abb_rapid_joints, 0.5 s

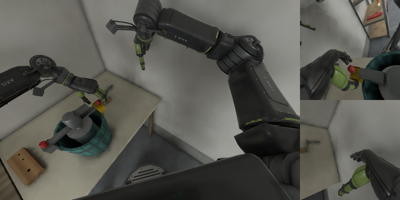R joints 94 26 -74 95 -120 93 -117, 554 -73 1150, 0 -1 -100, 100 0 0, 96, tips 15 -12 123, 21 106 124, 4 106 125, -13 107 122, -28 104 102. L joints 85 50 -88 89 -55 71 112, 463 169 1016, -4 -7 -100, 16 98 -8, 60, tips 15 -9 124, 24 -84 126, 7 -83 125, -10 -40 66, -21 -39 60. Torso joints 471. Base. Camera 98 -16 1433, 60 -13 -79, -22 -98 0
T_ROB_R: MoveAbsJ [94.0,26.3,-73.6,95.0,-119.5,92.9,-116.6], vmax, fine, tool0;
T_ROB_R: g_MoveTo 96.0;
T_ROB_R: Set_thumb [15.0,-12.0,123.1];
T_ROB_R: Set_index [21.1,105.7,124.2];
T_ROB_R: Set_middle [4.0,106.2,125.3];
T_ROB_R: Set_ring [-12.5,106.7,121.6];
T_ROB_R: Set_little [-28.2,104.4,102.2];
T_ROB_L: MoveAbsJ [85.2,50.3,-87.6,89.1,-54.8,70.9,112.5], vmax, fine, tool0;
T_ROB_L: g_MoveTo 60.0;
T_ROB_L: Set_thumb [15.1,-8.6,124.0];
T_ROB_L: Set_index [23.9,-83.9,125.6];
T_ROB_L: Set_middle [6.6,-83.3,125.1];
T_ROB_L: Set_ring [-9.7,-40.1,66.3];
T_ROB_L: Set_little [-21.5,-38.7,59.5];
Set_torso [471.3];
Set_base [0.0,0.0,0.0];

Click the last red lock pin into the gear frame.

T_ROB_R: Set_thumb [14.9,-11.9,123.1];
T_ROB_L: MoveAbsJ [87.0,50.0,-89.6,91.6,-59.5,69.5,117.4], vmax, fine, tool0;
T_ROB_L: g_MoveTo 58.6;
T_ROB_L: Set_thumb [15.3,-9.5,123.9];
T_ROB_L: Set_ring [-9.8,-40.0,66.3];
T_ROB_L: Set_little [-21.2,-38.7,59.5];
Set_base [0.0,-0.1,0.0];
